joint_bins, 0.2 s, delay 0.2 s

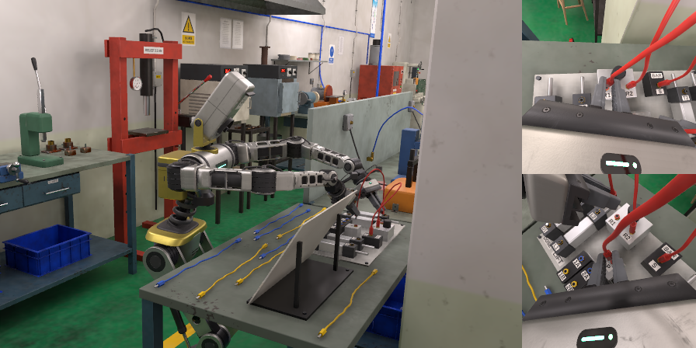R joints 93 2 -97 61 87 -41 13, 611 132 105, 46 54 -71, 76 -65 0, 13. L joints 99 34 -108 62 102 -37 0, 703 206 109, 64 -30 -71, -43 -90 0, 12. Torso joints 357. Base. Camera 840 -1784 672, -30 93 -22, 95 31 4

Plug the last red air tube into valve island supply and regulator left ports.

128 128 128 128 128 128 128 0 128 128 128 128 128 128 128 0 128 128 128 128
